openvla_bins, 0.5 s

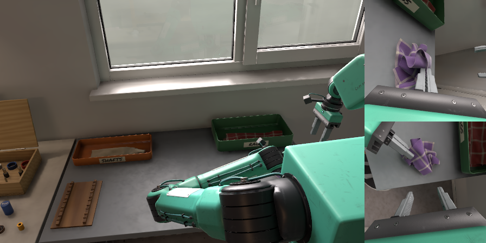R 518 57 1154, -13 86 49, -9 -50 86, 59. L 410 164 1165, 57 18 80, 74 -55 -40, 2. Base. Camera 829, -4 -85 -52

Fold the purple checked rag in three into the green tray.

128 128 128 128 128 128 136 125 128 128 128 127 131 1 128 128 128
